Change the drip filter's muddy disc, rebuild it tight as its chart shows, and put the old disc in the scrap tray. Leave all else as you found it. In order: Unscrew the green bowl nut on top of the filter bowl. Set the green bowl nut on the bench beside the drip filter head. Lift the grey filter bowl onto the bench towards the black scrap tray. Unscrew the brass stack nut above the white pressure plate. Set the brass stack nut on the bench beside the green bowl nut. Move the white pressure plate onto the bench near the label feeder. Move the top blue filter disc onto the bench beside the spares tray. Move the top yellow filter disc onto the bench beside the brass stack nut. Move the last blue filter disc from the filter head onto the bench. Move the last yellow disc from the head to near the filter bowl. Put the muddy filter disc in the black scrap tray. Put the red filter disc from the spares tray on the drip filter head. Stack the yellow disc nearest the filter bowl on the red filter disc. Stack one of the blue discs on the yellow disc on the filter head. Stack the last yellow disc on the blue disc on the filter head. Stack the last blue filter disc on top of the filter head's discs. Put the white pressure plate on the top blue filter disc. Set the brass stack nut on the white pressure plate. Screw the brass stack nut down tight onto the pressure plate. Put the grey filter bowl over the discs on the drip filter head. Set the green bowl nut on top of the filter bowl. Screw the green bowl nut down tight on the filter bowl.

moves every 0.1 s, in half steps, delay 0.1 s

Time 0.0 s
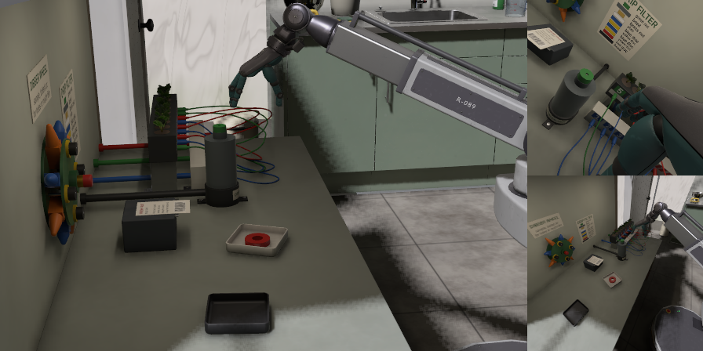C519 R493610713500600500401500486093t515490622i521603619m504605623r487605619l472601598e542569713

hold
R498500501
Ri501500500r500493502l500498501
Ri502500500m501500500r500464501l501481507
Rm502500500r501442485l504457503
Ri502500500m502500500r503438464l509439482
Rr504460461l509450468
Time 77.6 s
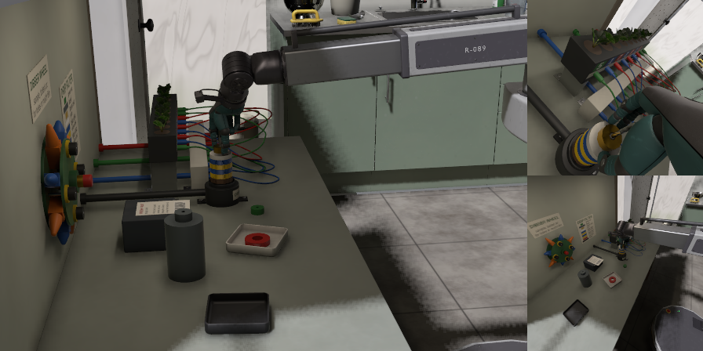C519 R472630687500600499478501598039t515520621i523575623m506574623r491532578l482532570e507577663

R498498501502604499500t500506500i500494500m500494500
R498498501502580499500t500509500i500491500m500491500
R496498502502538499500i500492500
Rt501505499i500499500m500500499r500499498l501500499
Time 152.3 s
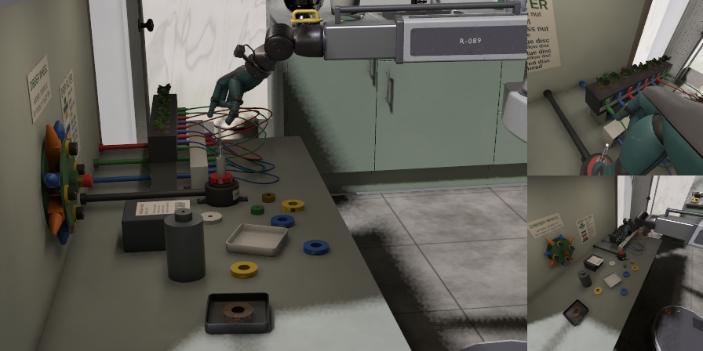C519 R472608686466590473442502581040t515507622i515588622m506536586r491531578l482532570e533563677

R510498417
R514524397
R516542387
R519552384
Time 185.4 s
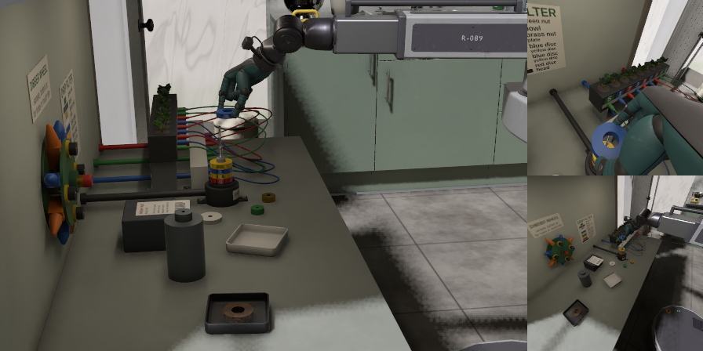C519 R475605685466590473442503581025t515513622i515576623m507532569r492529564l483531556e535561677

R477534522
R488562512
R495580504
R498582501
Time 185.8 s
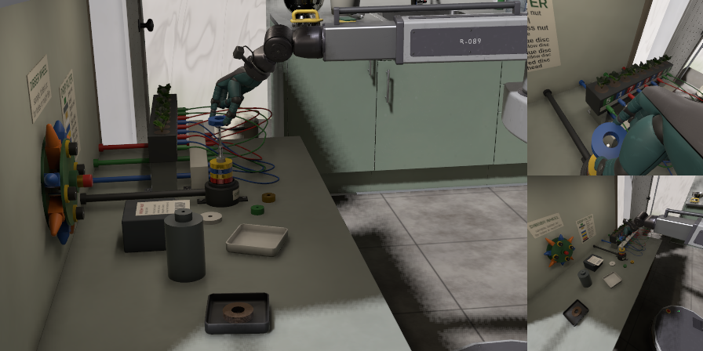C519 R472614688466590473442502581025t515514622i515576623m507532569r492529564l483531556e532567680

R500572500
R500560500
R500544500
R500530500
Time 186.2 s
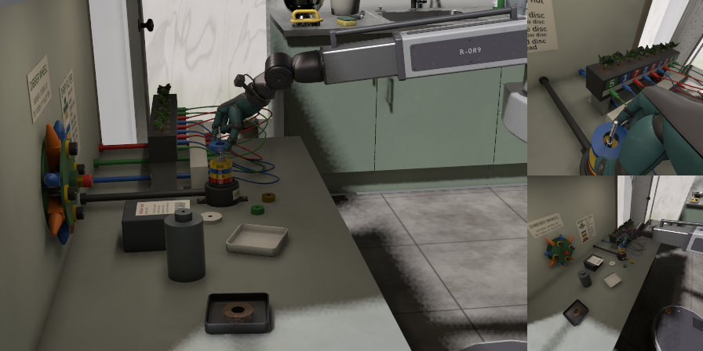C519 R472630688466590473442502582025t515514622i515576623m507532569r492529564l483531556e532582680

R500514500
hold
hold
R498502501
R499506498
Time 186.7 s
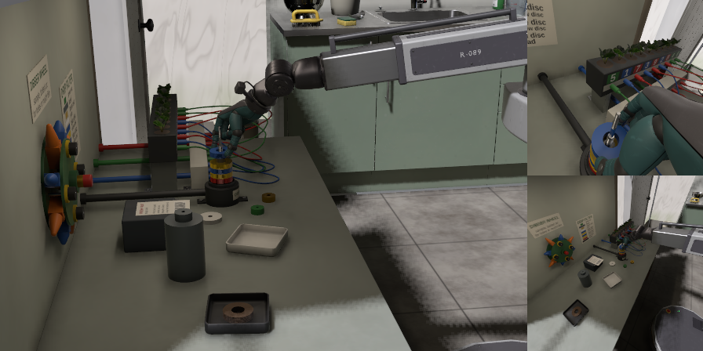C519 R472632688466590473442502582025t515514622i515576623m507532569r492529564l483531556e532584679

R499508498
R500508500
R498512501
R498514501t501513498i502484498r500500499
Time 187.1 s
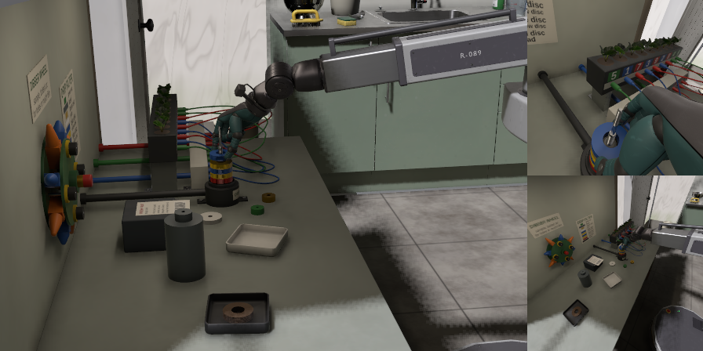C519 R472633688466590473442502582025t515514622i515576623m507532569r492529564l483531556e532585679

R498512501t500505500i500495500
R500508500t500499500i500501500r499500500
Rr499500500
Rt500499500r500500501
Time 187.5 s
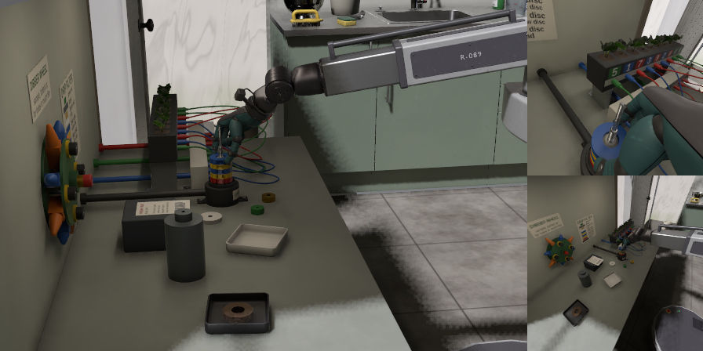C519 R472635688466590473442502582028t515512622i515578623m507532569r491529565l483531556e532587679

Ri500501500r501500500
Rt500497500i500502500
Rt500494499i500509499m500500505r500500503l500500502
R498498501t500493499i501510499m500501511l500500507
R498488501t500497500m500502512r499502509l499500510
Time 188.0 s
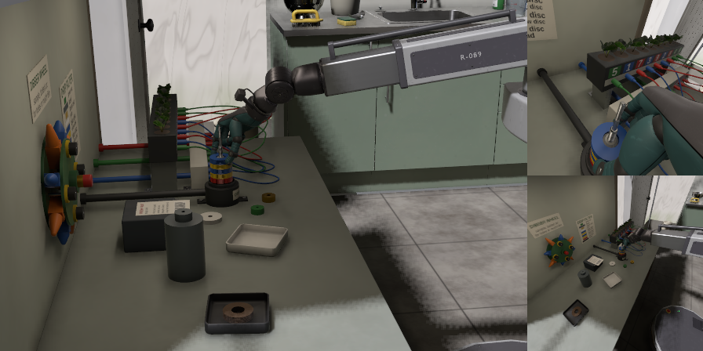C519 R472636688466590473442502582032t515509622i515581623m507532570r492529566l483531557e532587679

R498474501t499501500i500503500m500502510l499501510
R498456501t500502500m500503507r499502506
R500440500m500502505r500501503l500501502
R500426500r500501503l500501502
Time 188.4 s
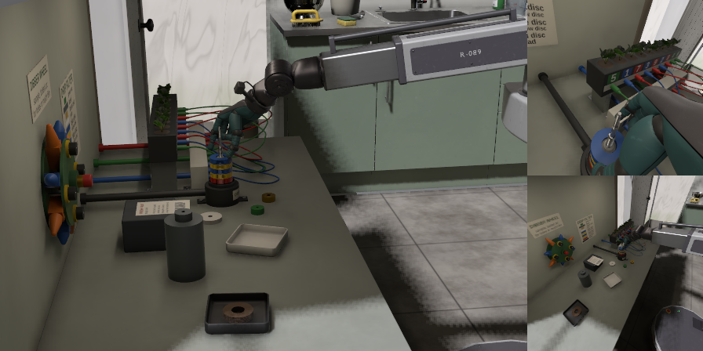C519 R472628688466590473442502582040t515507622i515588622m507535584r491531575l482532567e532580679

R498420501r500500502
R498428501l500500503
R498444501
R498468501
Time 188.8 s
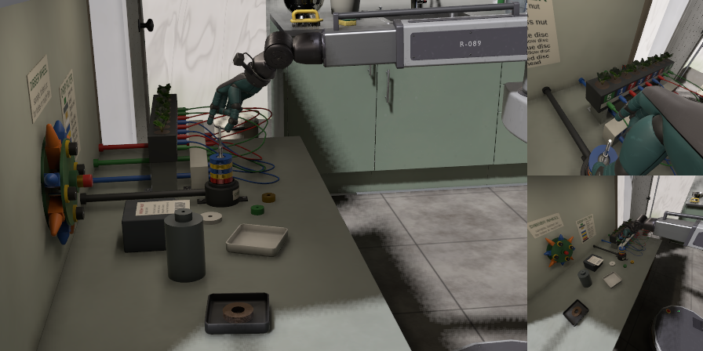C519 R472614688466590473442502582040t515507622i515588622m507536586r491531578l482532569e532569679

hold
hold
hold
hold
hold
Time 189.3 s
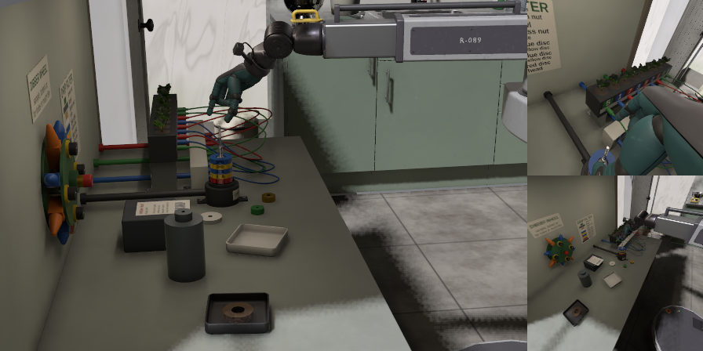C519 R472610688466590473442502582040t515507622i515588622m507536586r491531578l481532570e532566679

Rt500498501i501502500m499502505
Rt500493501i504507499m498514520
Rt500488501i506512498m498534533
Rt500486500i506513497m500553531
Rt500489499i505509497m501552517
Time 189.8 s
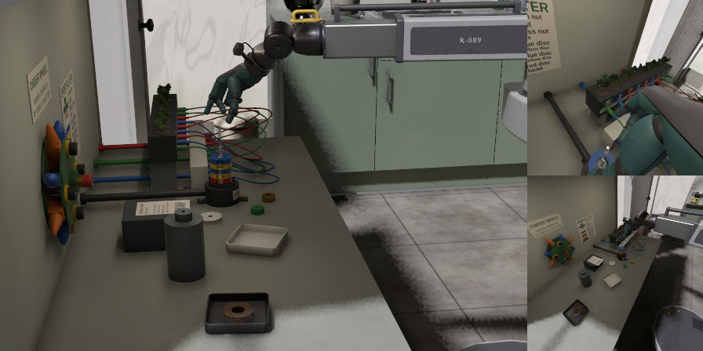C519 R472610688466590473442502582063t515498623i519597621m504556613r491531578l481532570e532566679

Rt500494499m502536505
Rm501520499
hold
R500498500500498500500t500502500i501499501m500498500
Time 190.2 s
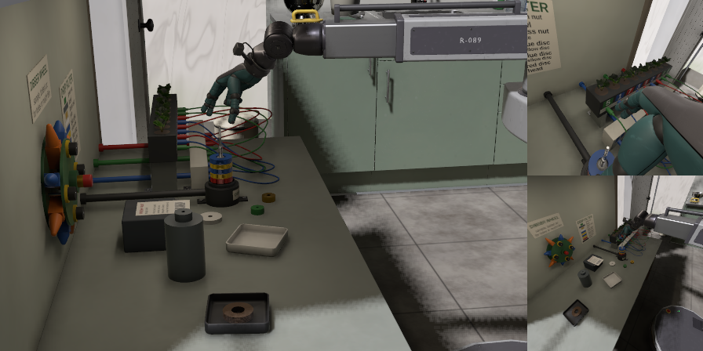C519 R472610688466590473442502582093t515490622i523603619m506604623r491531578l481532570e532566679

R498492496501494497500t500505500i501495501m500492500
R496486491504488494500t500509500i500492502m500488500
R491494478507480492500t500510500i500491503m500489500
R489506465511472490500t500511500i500493502m500495500
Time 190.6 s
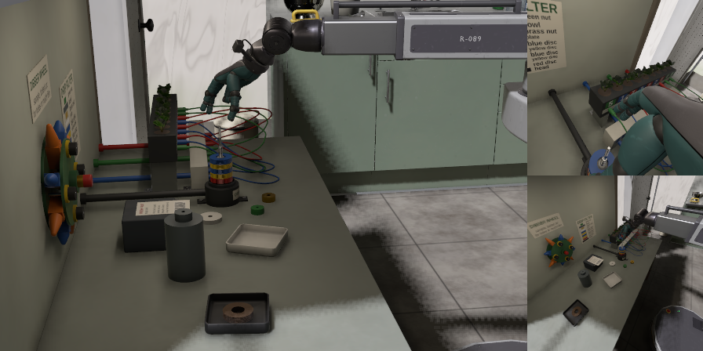C519 R471608685471592473435502576081t515498622i524596621m506593623r491531578l481532570e531563679

R486520453514464487500t500504500i500493502m500496500
R485530447519456484500t500504500i500497501
R483540439522452485500t500503500i500496501
R484550436525450488500i500498500
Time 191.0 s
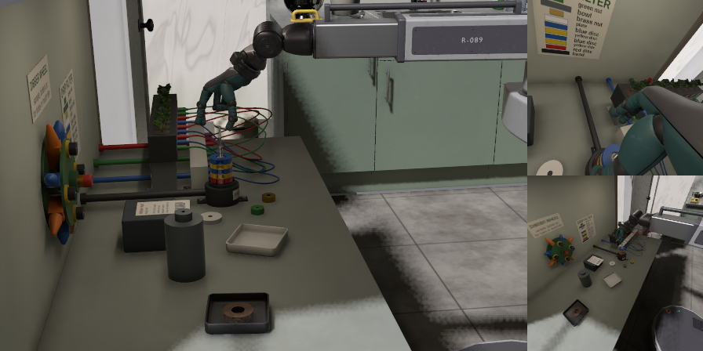C519 R469613676487597479417501556071t515504622i524590623m506589623r491531578l481532570e526565675

R485568434526448489500t500503500i500497500m500497500r500500499l501500500
R486586436525452492500t500499500i500501500m501500500
R488600444518462496500t500502500i499500500m500498500
R492608457513474498500t499500500i500501500m500501500
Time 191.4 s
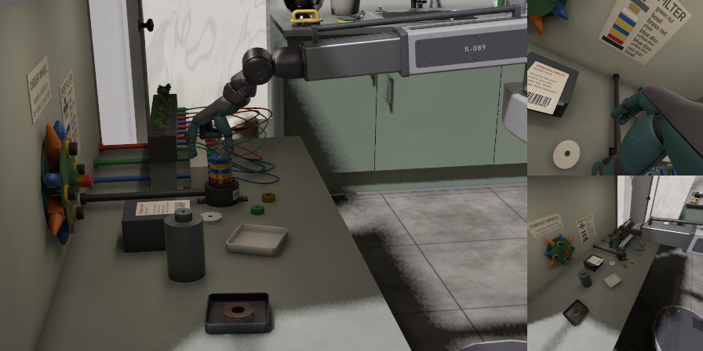C519 R467629662499600495403500523067t515506622i524589623m506588623r491531578l482532570e520575665

R497600475506486499500
R498584487t500499500
R498562496500498500500
R499542498500500500500
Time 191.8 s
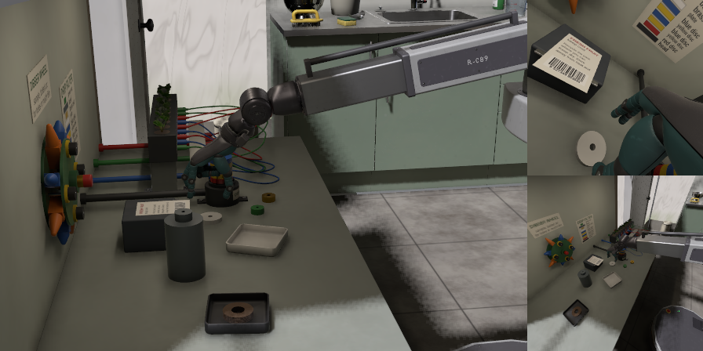C519 R466650657500600500401500514067t515507622i524589623m506588623r491531578l482532570e518593660

R500522500
hold
hold
hold
R500512500
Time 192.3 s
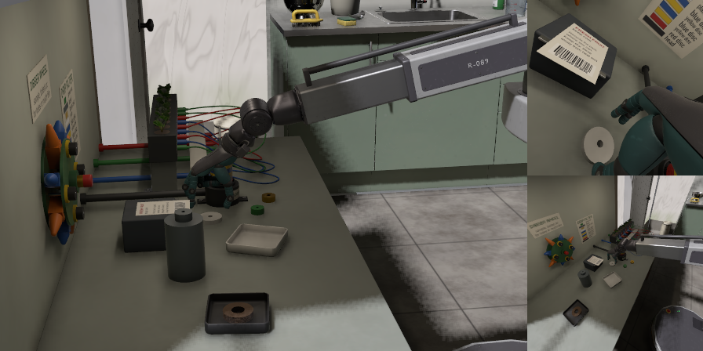C519 R466654657500600500401500514067t515507622i524589623m506588623r491531578l482532570e518598659

R500522500
R499526498
R500528500t500502500m500498500
R500524500t500506500i500497500m500495500
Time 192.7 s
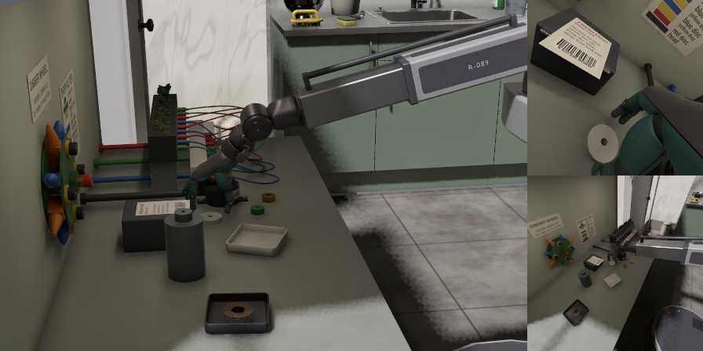C519 R466657657500600500401500514067t515507622i524589623m506588623r491531578l482532570e518601659

R498516501t500509500i500493500m500491500
R498508501t500511500i500490500m500489500
Ri500489500m500489500
Rt500506500i500491500m500495500
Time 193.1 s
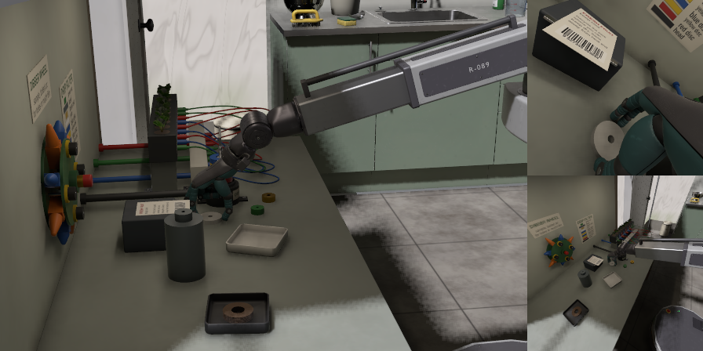C519 R466661657500600500401500514053t515513622i524582623m506580623r491531578l482532570e518605659

Rt500493500i500495500m500501500
Rt500499499i500499500m500498499
Rt500508498i499496499m500494498r500499496l501500498
R500498500t501516497i499493499m500490498l501499496
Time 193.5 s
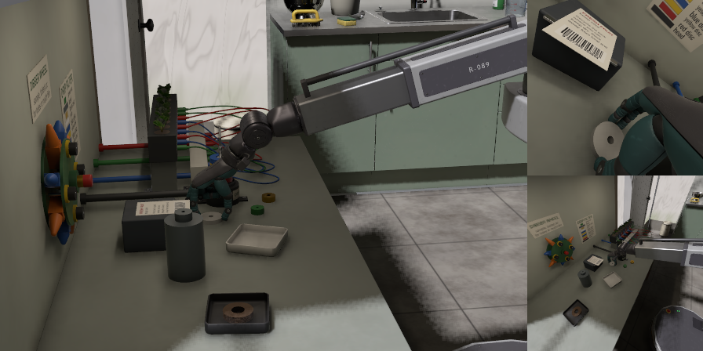C519 R466661657500600500401500514049t515512622i524576623m506577623r491531578l482532570e518605659

R500486500t501516497i499492499r500499496l502499496
R501470502t501517497i499489499m500489498r500499496l502500496
R500448504500498500500i499488499m500488497r500499496l502500496
R500428509500496500500r500499496l501499496
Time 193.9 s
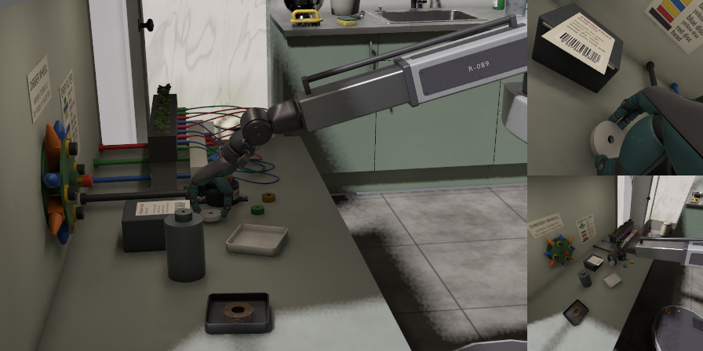C519 R466658657500600500401500514045t515515622i523576623m506575623r492530574l483531565e518602659

R503408519500494500500r500499496l501499496
R505396533500490500500t501518496r500499496l500499496
R506390544500488500500
R507390550500486500500r500499496l500500498
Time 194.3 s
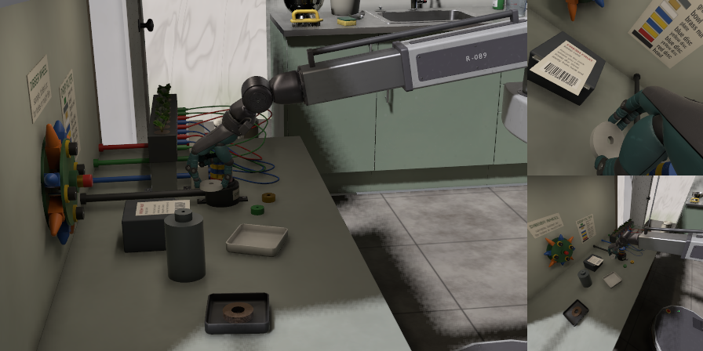C519 R467639661500600500400500509045t515515622i523575623m507574623r492529570l484530560e520586664

R508390556500486500500r500500496l500501499
R509394558499486498500
R509404558499488498500
R509416554500490500500r500500497l501500500
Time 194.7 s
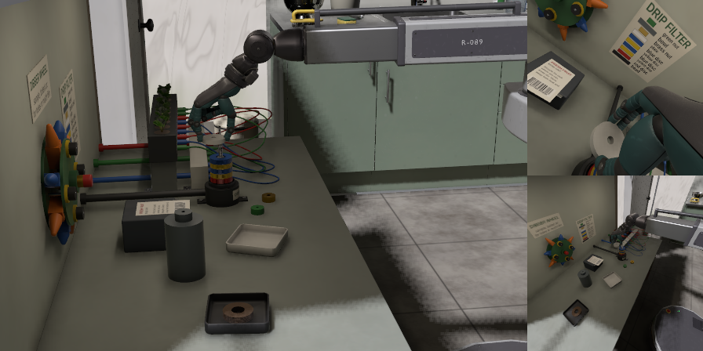C519 R469612674500600500400500498045t515515622i523575623m507574623r492528566l483531557e522561679

R509436549500492500500
R506462544500494500500
R503498534500496500500
R501526524500496500500
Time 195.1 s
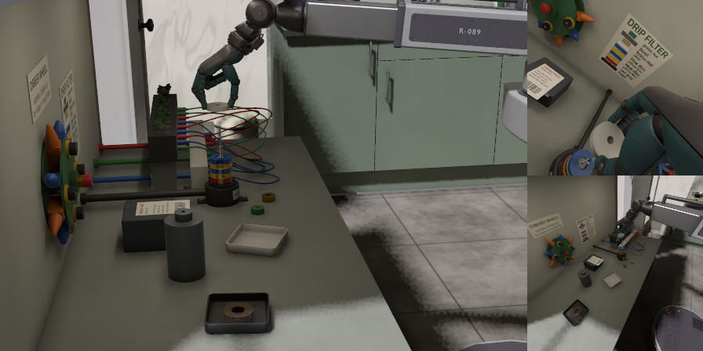C519 R471601683500600500400500492045t515515622i523575623m507574623r492528565l483531557e523553687

R501542515
R502546508502498499500
R501538502
R498528501
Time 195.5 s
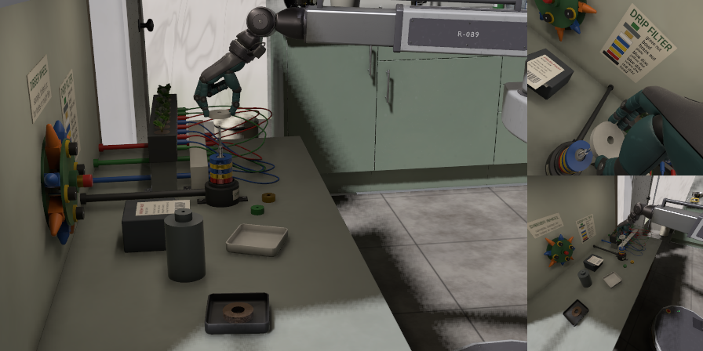C519 R471609687500600500401500490045t515515622i523575623m507574623r492528565l484531556e523561690

R497516499
hold
R500500500
hold
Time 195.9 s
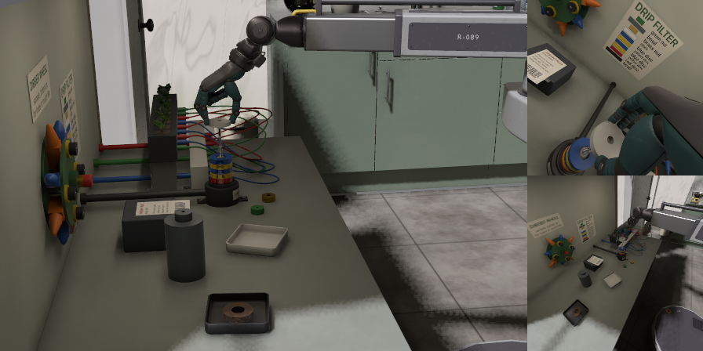C519 R471612687500600500400500490045t515515622i523575623m507574623r492528565l484531556e523563690

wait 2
R499502498
R499506498
R498512501
R498522501i500490498m499489497r500501498
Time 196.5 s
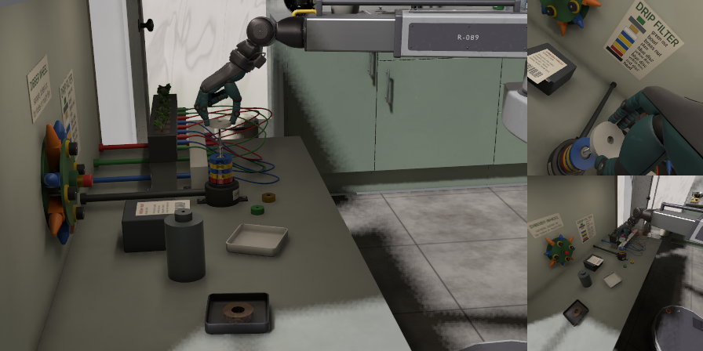C519 R471613686500600500400500490045t515515622i523575623m507574623r492528565l484531556e523563690

R500532500
R500540500
R500542500
R498536501
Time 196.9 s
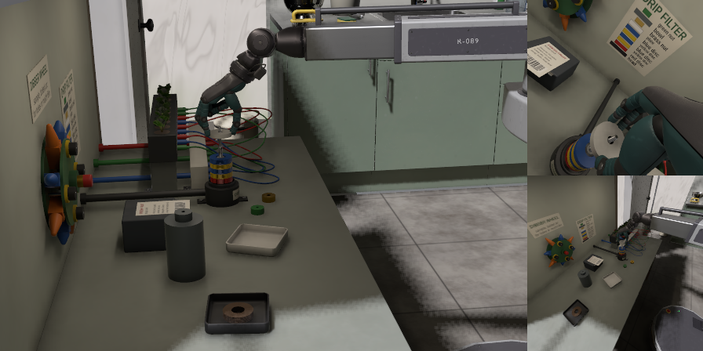C519 R471622687500600500401500490044t515515622i524575623m506574623r492529565l484531556e523571690

R498528501
R500522500
R500516500
R500514500
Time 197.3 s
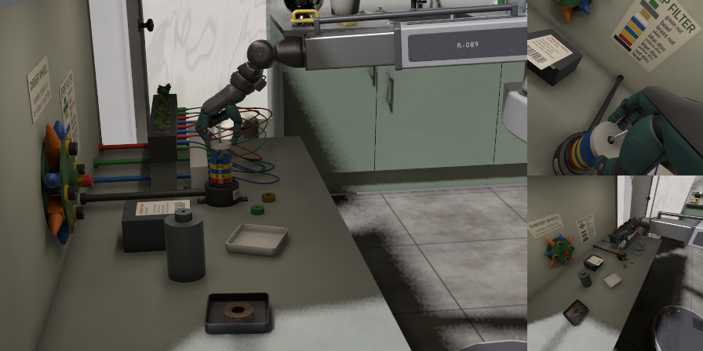C519 R471627687500600500401500490044t515515622i524575623m506574623r492529565l484531556e523575690

R500516500
R500518500
R500520500
R500516500
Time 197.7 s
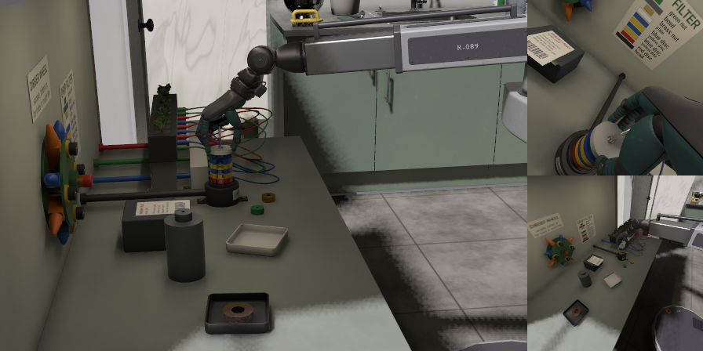C519 R471631686500600500400500490044t515515622i524575623m506574623r492529565l484531556e523578690

R498510501t501513498i499493500m500492498
Rt500505500i500498500m500497500r500500499l500500501
R500502500t500499500i500501500m500501500r500500499l499500500
R500502500r499500500l501500500
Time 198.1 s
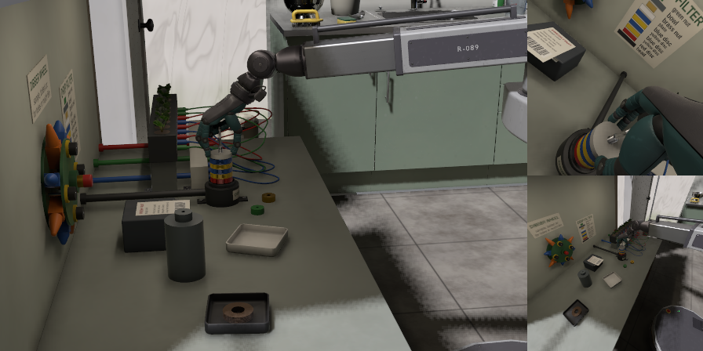C519 R471632686500600500400500490047t515513622i525576623m506575623r492529565l483531557e523580690

Ri500501500m500501500r499500500l501500500
Rt500499500i500501500m500501500r500500501l501500500
Rt500497500i500503500m500503500r501500500
Rt500493499i500507500m500509499r500500503l500500503
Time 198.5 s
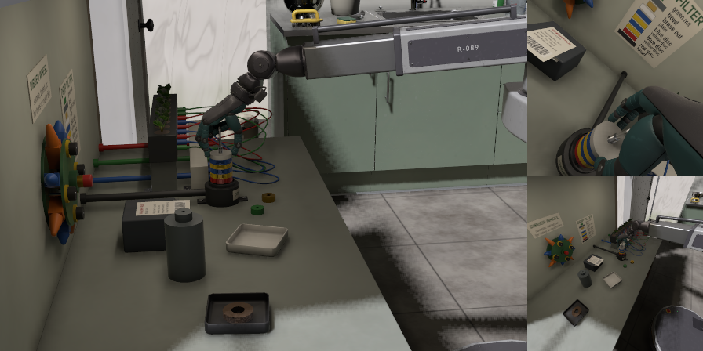C519 R471632686500600500400500490049t515513622i525577623m506577623r492529565l483531556e523580690

Rt500492499i500510500m500512499r500499505l499500508
Rt500495500i499508500m500509500r499502509l499500507
Rt499500500i499501500m500499500r499503510l499502512
R500490500t500505500i499494500m500495500
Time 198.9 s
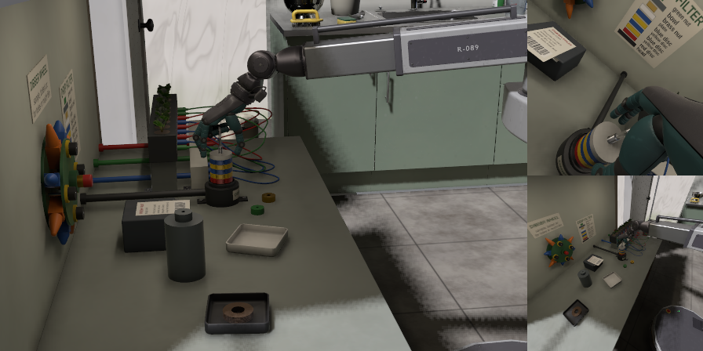C519 R471632686500600500400500490067t515505622i524587623m506588623r492529572l482530563e523580690

R500474500t500508500i500494500m500495500
R498454501t500504500i500495500m500495500
R498436501t500503500
R498422501t500502500
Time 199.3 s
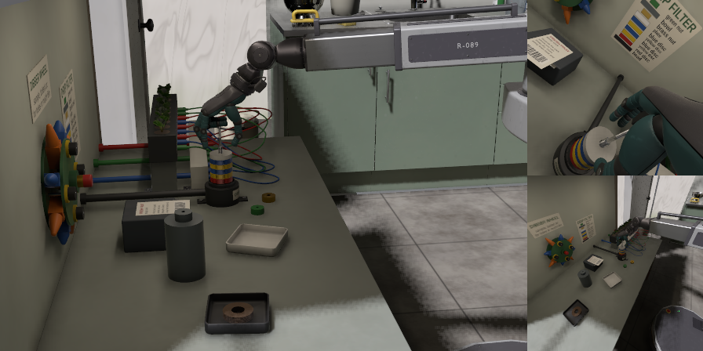C519 R471625687500600500401500490054t515512622i524581623m506581623r491532578l482532570e523575690

R500416500t500503500
R509428500500496500500t499500500i500499500
R521450498500492500500t500505500i500496500m500497500r500499498l501500499
R541480498497488499500t500501500i500499500m500500501r500499500l501500500
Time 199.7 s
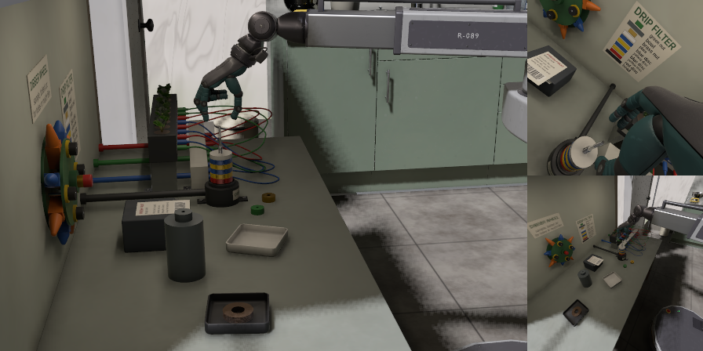C519 R473608686500600500401500487050t515514622i524579623m506579623r491532578l482532570e525559690

R564508498499482498500t501504500i500498500m500498500r500499499
R579536497500476500500t500499500i500502500m500502500r499500500
R588562497500470500500t500499500m500501500r499500500
R580584499500466500500t500499500r500501500l500501501
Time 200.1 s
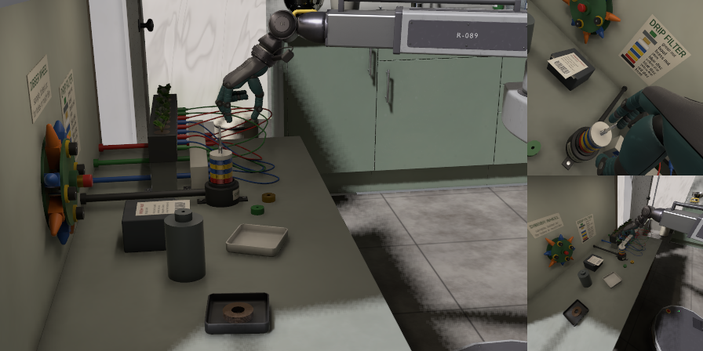C519 R487612686499600500404500473047t515516622i524578623m506579623r491531578l482532570e535561692

R563600502499464498500r500500499
R539610503499464498500r500500499
R518612505499466498500
R504600505499474498500
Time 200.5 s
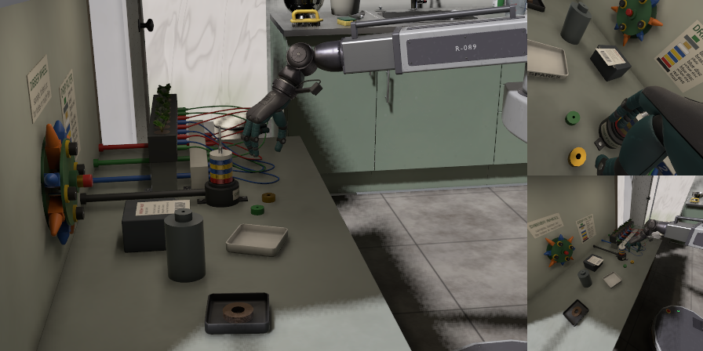C519 R499634686499600500414499449049t515515622i524579623m506580623r491532578l482532570e546579697

R500584504500480500500
R499564503500486500500
R498546501500492500500
R500526500
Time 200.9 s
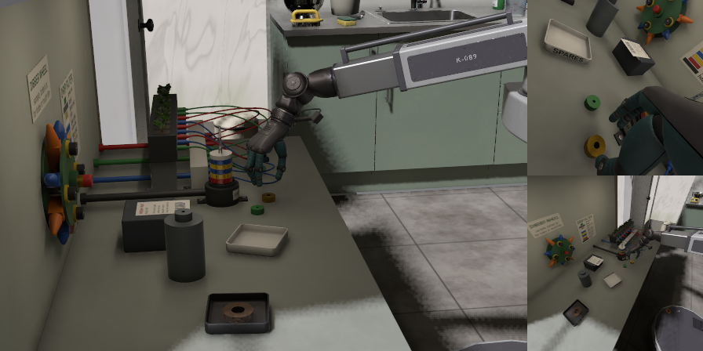C519 R500651687500600500422499437049t515515622i524579623m506580623r491532578l482533570e543594701

R500510500
hold
hold
R500512500
R500524500
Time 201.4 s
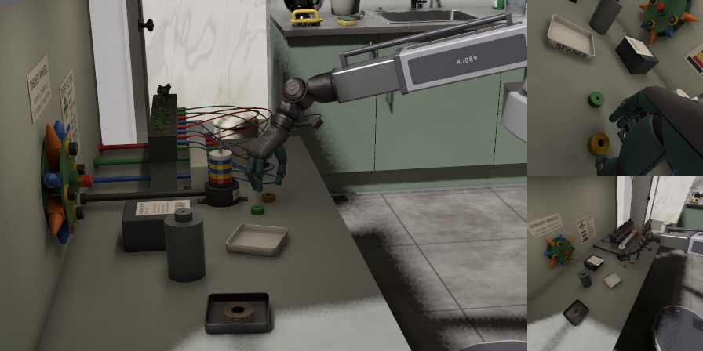C519 R500653687499600500422499437049t515515622i524579623m506580623r491532578l482533570e542597702

R500528500
R500528500t500501500i500498500m500498500
R500524500t500505500i500495500m500494500
R498518501t500508500i500491500m500491500
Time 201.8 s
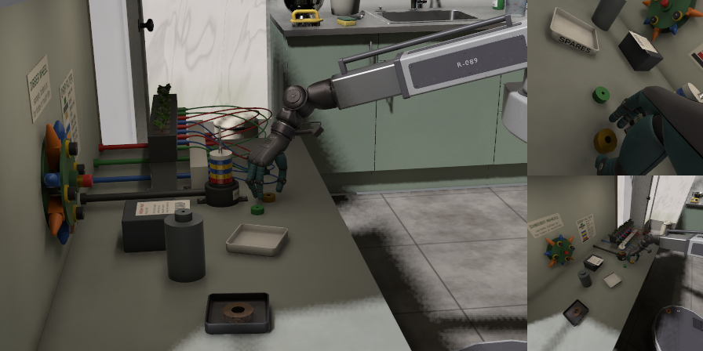C519 R500660686500600500422499437048t515516622i524579623m506579623r491532578l482533570e542603702

Rt500511500i500489500m500489500
Ri500489500m500489500
Rt500508500i500495500m500494500
Rt500499500m500499500
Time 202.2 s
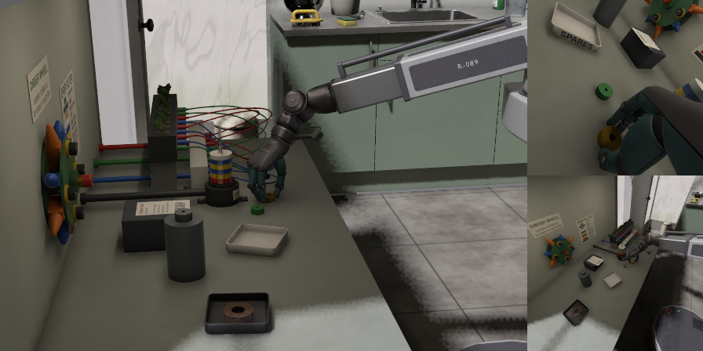C519 R500661687500600500422499437028t515524622i524568623m506568623r491532578l482533570e542604702

Rt501510497i499495499m500495498r500499498l501500499
Rt502519493i498489497m500489495r501499496l501499496
R500500500t503527489i498486496m499486494l502499496
R500486500t502525490r500499496l502499496
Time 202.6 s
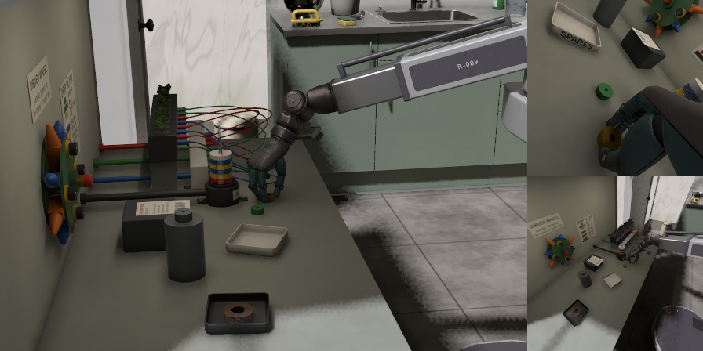C519 R500661687500600500422499437026t516526622i524566623m506567623r491531577l482532569e542604702

R497466499500498500500t502526490i498485496m499485494r500499496l502500496
R499442498500496500500r500499496l501499496
R499422498500496500500r500499496l501499496
R496404497499494498500r500499496l500499496
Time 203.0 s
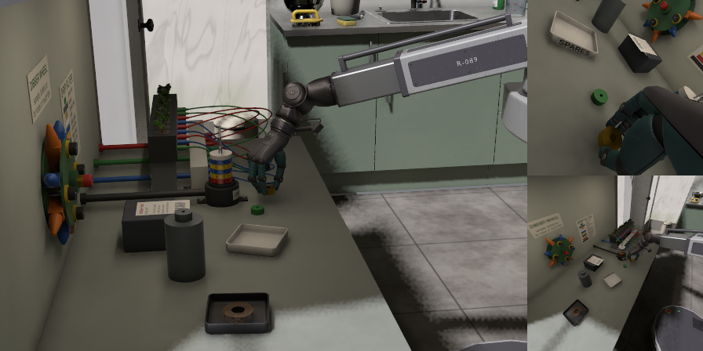C519 R500654686499600500423499436024t516526622i524565623m505566623r492530573l484531563e542598702

R489396496499490498500
R483408497500490500500i498486497r500499496l500500497
R477426498500490500500r500499496
R478446500500492500500
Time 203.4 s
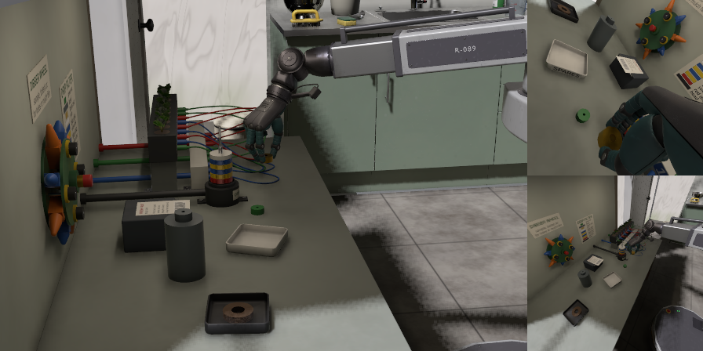C519 R498631686500600500428500431024t516526622i524565623m505566623r492529568l483530559e538577702

R478462500500494500500t501526490r500500496l500501499
R471462501500494500500
R461452502500494500500
R444444503500492500500
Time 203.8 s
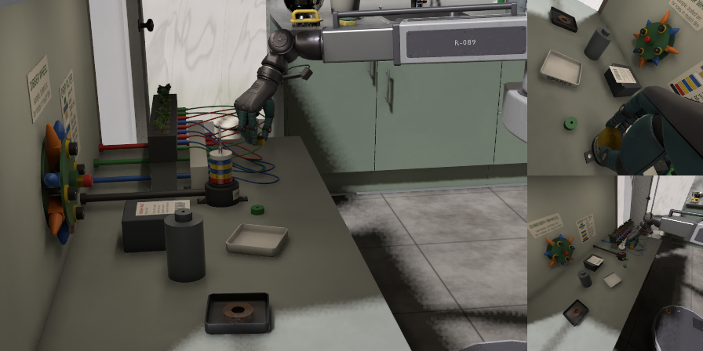C519 R493623686500600500431500427024t515526622i524565623m505566623r492528565l483531557e534572703

R428438504500490500500
R426446503500490500500
R432460502498492501500
R450484502498496501500
